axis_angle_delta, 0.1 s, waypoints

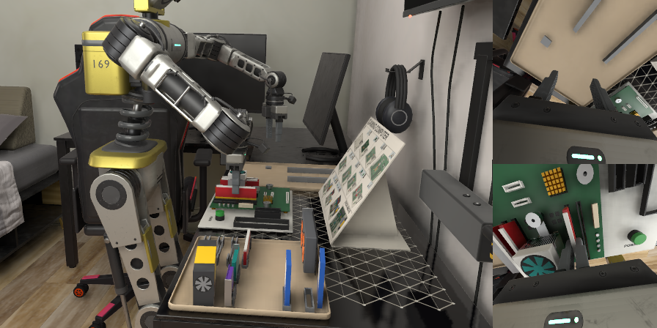R 278 22 819, 0 0 -100, -2 -100 0, 5. L 381 392 911, 0 0 -100, 47 -88 0, 62. Base. Camera 392 -1267 1228, -6 97 -25, 100 7 2

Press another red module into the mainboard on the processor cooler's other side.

right position: 0.0 0.0 -1.3; rotation: -0.06 -0.32 -0.95 0.5; gripper: 0.0
left position: 0.0 0.0 0.0; rotation: 0.93 -0.33 -0.18 0.2
base: 0.0 0.0 0.0
